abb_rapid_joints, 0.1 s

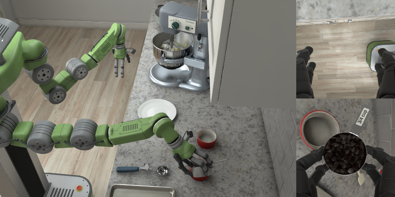R joints -4 75 10 23 11 -84 51, 872 -199 99, 62 -18 -77, 70 -32 64, 72, tips 19 -44 146, 18 44 146, -18 35 146, -18 -37 146. L joints 47 14 90 16 107 163 145, 417 550 32, 3 1 -100, -9 -100 -2, 126, tips 18 74 147, 18 -74 147, -18 -74 147, -18 74 147. Torso joints 577. Camera 793 -962 1136, -11 74 -66, 99 12 -3
T_ROB_R: MoveAbsJ [-3.7,75.5,9.7,23.3,10.9,-83.6,50.8], vmax, fine, tool0;
T_ROB_R: g_MoveTo 72.2;
T_ROB_R: Set_thumb [18.8,-44.5,146.2];
T_ROB_R: Set_index [18.4,43.7,146.1];
T_ROB_R: Set_middle [-18.4,35.1,146.2];
T_ROB_R: Set_ring [-18.4,-36.6,146.3];
T_ROB_L: MoveAbsJ [46.9,13.6,90.4,15.7,107.4,163.0,144.9], vmax, fine, tool0;
T_ROB_L: g_MoveTo 126.1;
T_ROB_L: Set_thumb [18.4,74.0,146.6];
T_ROB_L: Set_index [18.4,-74.1,146.5];
T_ROB_L: Set_middle [-18.4,-74.1,146.5];
T_ROB_L: Set_ring [-18.4,74.1,146.5];
Set_torso [576.9];

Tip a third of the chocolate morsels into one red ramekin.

T_ROB_R: MoveAbsJ [-3.6,75.4,8.6,24.2,10.8,-80.6,40.8], vmax, fine, tool0;
T_ROB_R: g_MoveTo 57.2;
T_ROB_R: Set_thumb [18.6,-5.1,135.4];
T_ROB_R: Set_index [18.4,-9.6,126.8];
T_ROB_R: Set_middle [-18.4,-15.3,123.1];
T_ROB_R: Set_ring [-18.4,14.8,123.4];
